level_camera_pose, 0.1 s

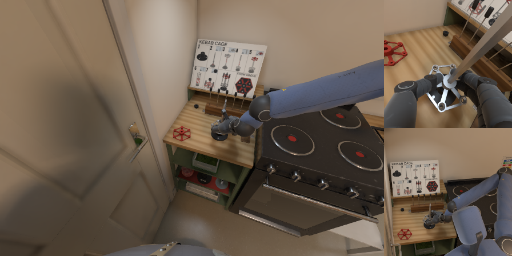R 156 569 584, -16 67 73, 89 -23 40, 21, tips 0 -22 176, 15 14 176, -15 28 179. Base. Camera 655, 0 71 70, 100 0 0
R539642396484567573589477540021t500500500i500500500m500500500 B500500500

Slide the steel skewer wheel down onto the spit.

R539642396484567573589478540026t500497500i500504500m500503500
